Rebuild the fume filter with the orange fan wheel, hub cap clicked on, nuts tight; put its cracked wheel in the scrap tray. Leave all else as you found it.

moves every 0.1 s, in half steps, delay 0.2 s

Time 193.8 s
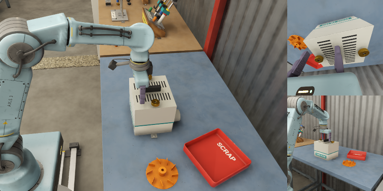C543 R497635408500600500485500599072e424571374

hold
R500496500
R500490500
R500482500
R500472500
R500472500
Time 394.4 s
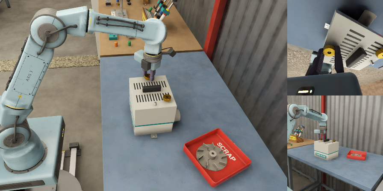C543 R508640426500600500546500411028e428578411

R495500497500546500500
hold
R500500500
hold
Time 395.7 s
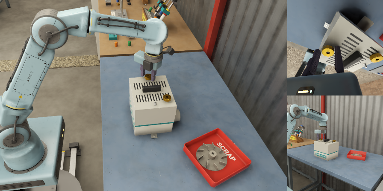C543 R510640428500600500591500459039e432579407

R498500518500390500500
R495500516500392500500
R490500512500394500500
R488500511500390500500
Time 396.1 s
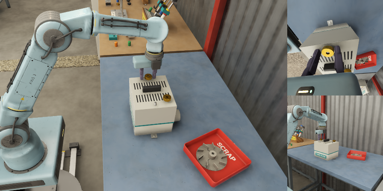C543 R510640431500600500592500539039e434579404

R486500510500390500500
R484500506500392500500
R483500504500390500500
R484498499500392500500
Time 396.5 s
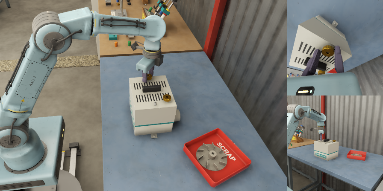C543 R507640434500600500533500594039e433578401

R484500495500392500500
R485500493501396498500
R487500491500398500500
R488500490500396500500
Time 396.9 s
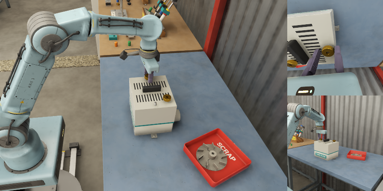C543 R504640433500600500453500588039e432577396

R492500487500398500500
R495500485501402498500
R500500486501402498500
R503500485500400500500e511504472
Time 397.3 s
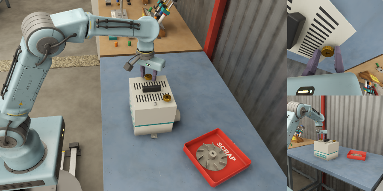C543 R501640431500600500404500530039e431576391

R505500489500418500461
R504500493500458500500
hold
hold
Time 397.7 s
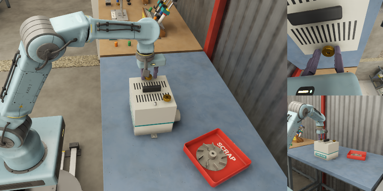C543 R502640428500600500406500466037e433576387

hold
hold
R497500501502516501500
R497500505502556501500
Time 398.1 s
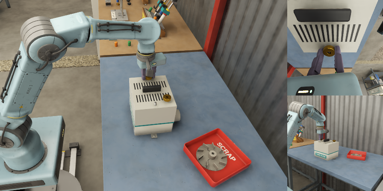C543 R503640428501600500407501464029e433576387

R498500511500590500500
R500500512499602502500
R501500513499602502500
R505500510499604502500
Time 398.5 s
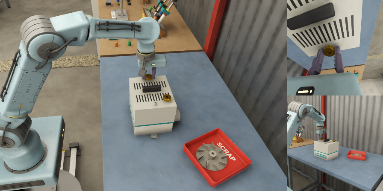C543 R502640430501600500400501509029e432576391

R508500510501604503500
R509500508501606503500
R510500507501606503500
R512500503501606503500
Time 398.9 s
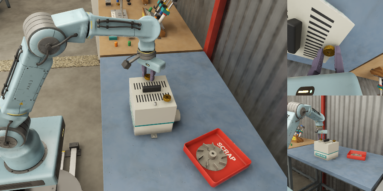C543 R504640433501600500445501583029e432577396

R513500501502606501500
R513500499502606501500
R512500496502604501500
R512500493502608501500
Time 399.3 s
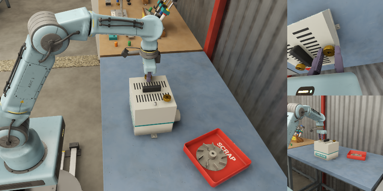C543 R506640433501600500512500599029e433578400

R511500490502608501500
R508500488502610501500
R506500487500610500500
R504500486500610500500
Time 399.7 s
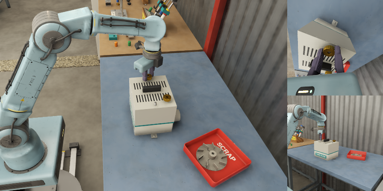C543 R509640432500600500587500549029e433579404

R500500486500610500500
R497500486500604500500
R496500488500600500500
R495500490500592500500
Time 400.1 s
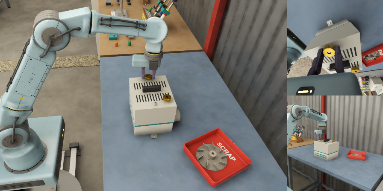C543 R509640429500600500598500479029e431579408

R494500491500586500500e491496503
R493500493500578500500e491496503
R493500493500572500500
R493500496500566500500
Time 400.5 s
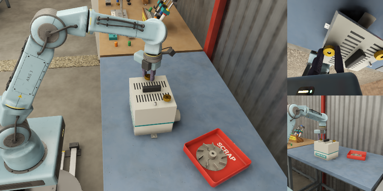C543 R508640427500600500560500420029e429578409

R494500498500558500500
R494500498500548500500
R497500498500538500500
R498500499500528500500
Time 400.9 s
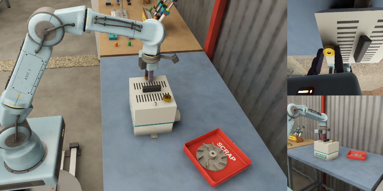C543 R507640426500600500525500403028e427578411

hold
hold
R500500500500506500510
R500500500500506500509
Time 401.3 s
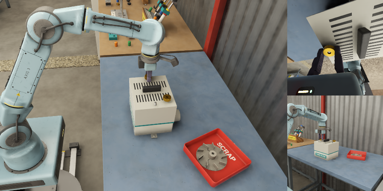C543 R506640426500600500512500401028e427578412

R500500500
hold
R500498500500502500504
R500488496
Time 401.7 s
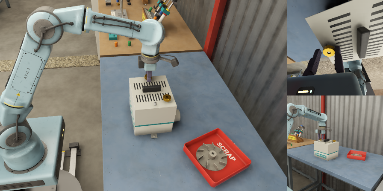C543 R506640426500600500509500400037e427578412

R501472491500498500500
R501448491500494500500
R502430497500484500500
R510434495500454500500
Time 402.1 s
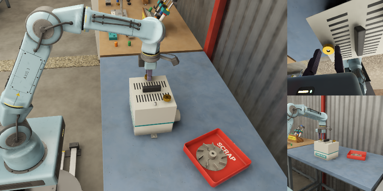C543 R507633425500600500511500401038e426577411

R520450491500426500500
R524464489500412500500
R525474487500408500500
R527484484500408500500
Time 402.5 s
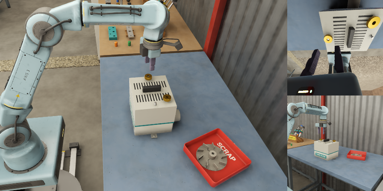C543 R510621423501600500556500417041e430578407

R525494483500408500500
R524498482500406500500
R521504483500402500500
R520510484500400500500
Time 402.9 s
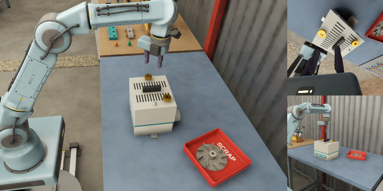C543 R515619420500600500594500465041e436581403

R515512484500400500500
R512514482498396499500
R508514481500396500500
R506514480500398500500
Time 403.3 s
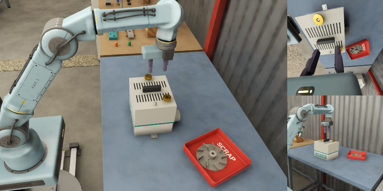C543 R519622415500600500587500549041e440582398

R505518477500396500500
R502518475501396498500
R501520472501400498500
R503524469500412500500
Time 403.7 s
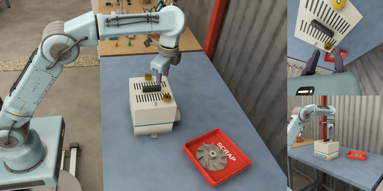C543 R520625411500600500535500594041e441582393

R503528473500434500500
R503526481500464500500
R501516491498486499500
hold
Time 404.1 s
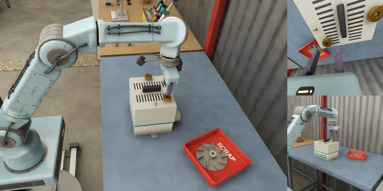C543 R521630405500600500479499598041e441582388

R500500500
hold
hold
hold
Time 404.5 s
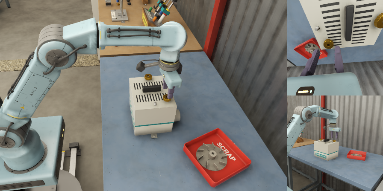C543 R521632404500600500475500597041e441582388

hold
R503508499
R503518499
R501528498502500501500
R501534498
R501530498
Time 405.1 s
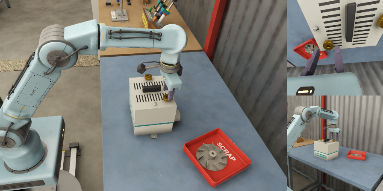C543 R521635404500600500475500597041e442582388

R500520500
R500508496
R502504494
R502500494
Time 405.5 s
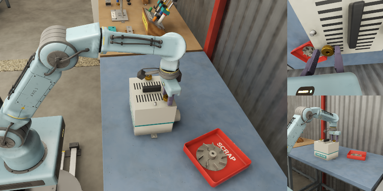C543 R521640404500600500476500597041e442582387

hold
R500500500
R500500500500498500460
hold
R500500500
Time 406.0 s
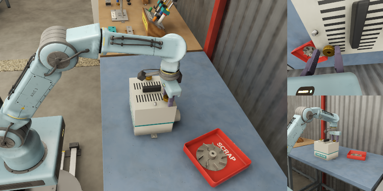C543 R521640403500600500475500597041e442582387

hold
hold
hold
hold
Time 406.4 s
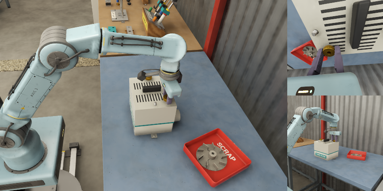C543 R521640403500600500475500597029e442582387

hold
R500490500
R500478500
R498460499500492500500
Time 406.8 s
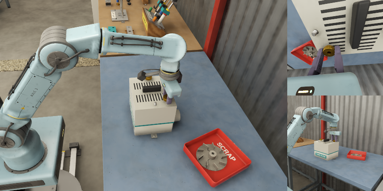C543 R522639403500600500475499597028e442582387

R497448498500476500500
R493450496501448498500
R490458493501424498500
R485462490500414500500
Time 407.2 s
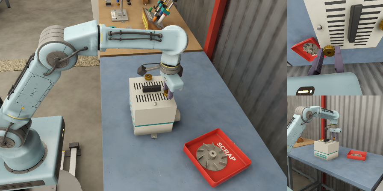C543 R521631403500600501461499592028e441581386

R483466486500410500500
R478476479500404500500
R471488474501402498500
R470502473501402498500
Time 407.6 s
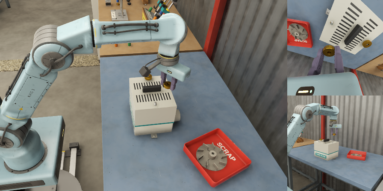C543 R517622399500600500408499539028e438579382

R472516473501400498500
R480526473500400500500
R483530475500400500500e486494467
R489530481501410498500
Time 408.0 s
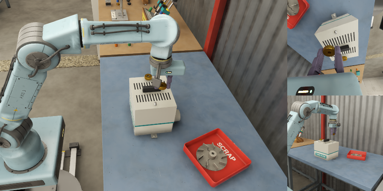C543 R511625394500600500406500466028e432576376

R495530485501428498500
R500528493500452500500
R500526496500472500500
R498516499500488500500
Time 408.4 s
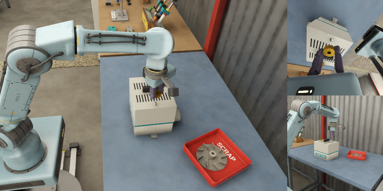C543 R509631391500600501436500423028e431575371

R500504500500496500500
hold
hold
R499506502
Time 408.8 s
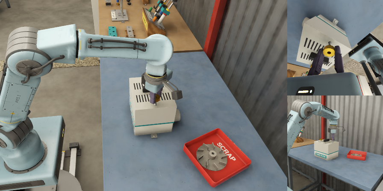C543 R510634390500600500443500418028e431576370

R499512502
R500516500
R500514500
R500514500
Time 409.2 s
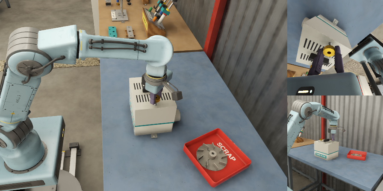C543 R509636390500600500443500418028e431576370

R500512500
R500508500
hold
hold
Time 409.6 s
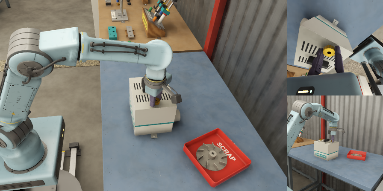C543 R509639390500600500442500418028e432576370

R500502500501504498500
R499504502500510500500
R499506502500522500500
R496506502500536500500
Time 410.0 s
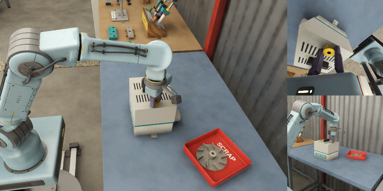C543 R509639390500600500441500419028e432576370

R497506505500554500500
R496506507500570500500
R496506509500586500500
R497506512500598500500
